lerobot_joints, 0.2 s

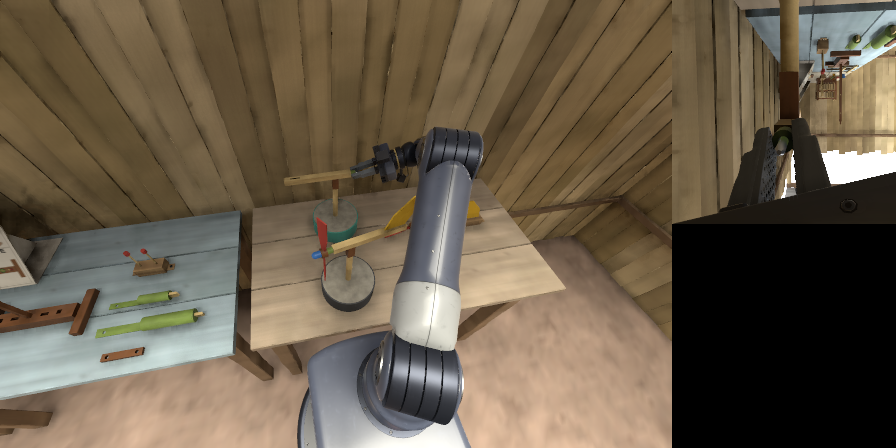R joints 25 67 50 64 97 41, 637 -53 256, 12 94 -33, -96 3 -27, 15. Torso joints 550. Base. Head -12 52. Camera 16 137 809, 61 -13 -78, -20 -98 0
{"j1.pos": 25.5, "j2.pos": 67.5, "j3.pos": 50.1, "j4.pos": 64.4, "j5.pos": 96.6, "j6.pos": 41.5, "grip.pos": 14, "t1.pos": 549.9, "forward.pos": 0.0, "left.pos": 0.0, "turn_left.pos": 0.0, "pan.pos": -11.7, "tilt.pos": 51.6}

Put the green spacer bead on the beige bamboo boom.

{"j1.pos": 25.3, "j2.pos": 67.5, "j3.pos": 50.0, "j4.pos": 64.5, "j5.pos": 96.5, "j6.pos": 41.6, "grip.pos": 28, "t1.pos": 549.9, "forward.pos": 0.0, "left.pos": -0.1, "turn_left.pos": 0.0, "pan.pos": -11.7, "tilt.pos": 51.6}
